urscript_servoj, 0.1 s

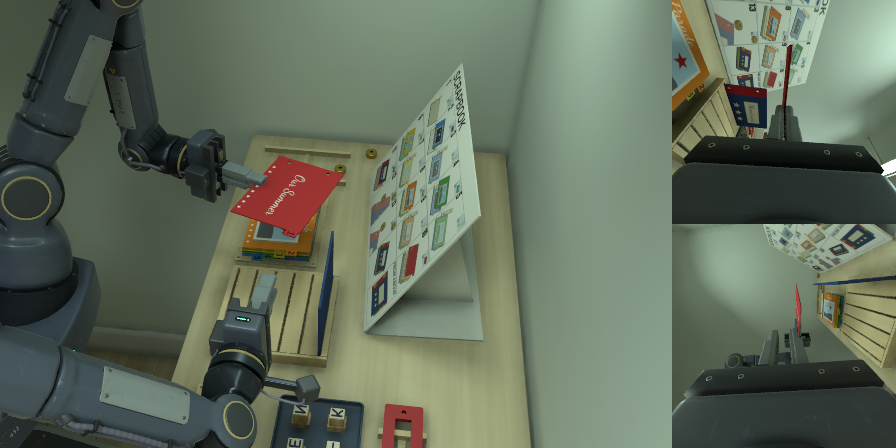R joints -9 52 3 88 78 71 135, 494 113 216, -12 99 0, 0 0 -100, 15. L joints 40 21 -29 140 108 90 -85, 375 375 170, 99 -12 -2, 2 3 100, 1. Torso joints 466. Base. Camera 784 -551 966, -21 72 -66, 95 30 2
servoj([-0.1516, 0.9073, 0.0535, 1.5358, 1.3528, 1.2346, 2.3573]) # right
rq_move(221) # right
servoj([0.6952, 0.3679, -0.5022, 2.4420, 1.8852, 1.5673, -1.4786]) # left
rq_move(252) # left
set_torso([0.466])
set_base([0.000, 0.000, 0.0000])

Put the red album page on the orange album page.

servoj([0.7886, 0.4401, -0.5321, 2.4486, 1.9530, 1.6479, -1.5125]) # left
rq_move(255) # left
set_base([0.000, 0.000, -0.0002])
